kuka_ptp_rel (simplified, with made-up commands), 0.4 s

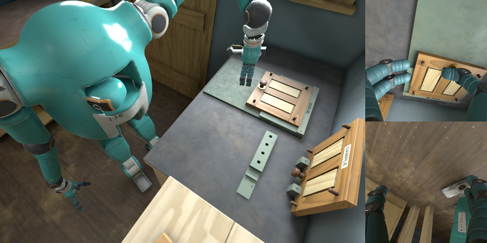R joints -9 7 41 29 -105 30 -73, -34 -403 358, 23 4 -97, -78 61 -16, 126, tips 0 -75 146, 12 74 147, -12 74 147. L joints 15 118 -10 123 101 -64 -34, 360 423 988, 16 7 -98, -38 93 0, 46, tips 0 32 130, 12 -31 130, -12 -31 131. Torso joints 471. Base. Camera 540 -124 1461, -39 39 -83, 72 70 -1

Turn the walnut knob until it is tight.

END
